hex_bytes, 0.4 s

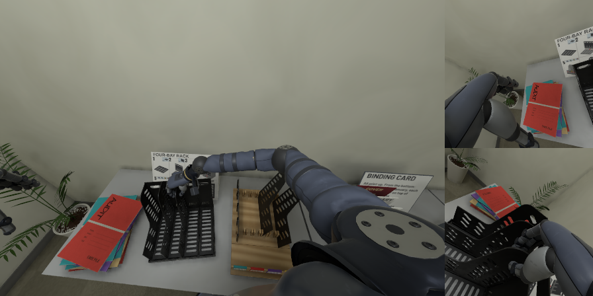R -210 628 359, -13 99 -1, -99 -13 -6, 16, tips 15 31 124, 23 63 126, 6 62 125, -10 41 62, -22 40 56. L -461 325 160, 0 100 0, 44 0 -90, 96, tips 15 12 123, 21 -106 124, 4 -106 125, -12 -107 122, -28 -104 102. Base. Head -26 43. Camera 1653, 0 68 73, 100 0 0

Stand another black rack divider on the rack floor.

7FC80A7C5800800800D398008008008008008008008008008008018167FA80280E800800800800800800000800800800800800800800800800800800800800800800800800800800800
